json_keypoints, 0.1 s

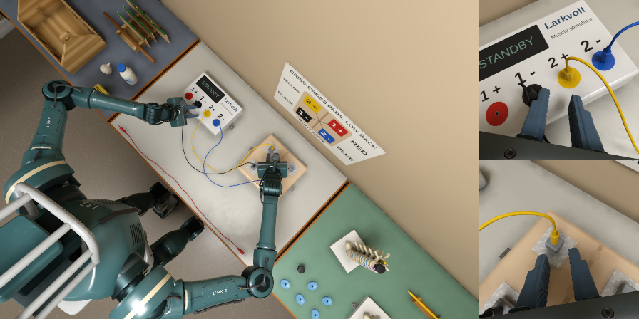R 633 -185 100, 56 37 -74, 70 -69 18, 24. L 538 184 106, 61 -21 -76, -58 -78 -25, 24. Base. Camera 410 -205 1177, 11 10 -99, 70 -71 0
{"right": {"points": [565.9, -229.5, 188.9, 617.8, -169.6, 96.2, 648.5, -199.7, 104.2]}, "left": {"points": [464.5, 210.1, 196.8, 525.6, 167.5, 100.2, 550.9, 201.4, 111.1]}, "base": [0.0, 0.0, 0.000]}

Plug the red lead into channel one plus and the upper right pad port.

{"right": {"points": [543.9, -223.2, 199.3, 598.8, -181.8, 98.6, 629.1, -209.7, 113.2]}, "left": {"points": [445.2, 208.0, 207.5, 503.7, 183.8, 103.1, 530.5, 214.5, 120.4]}}
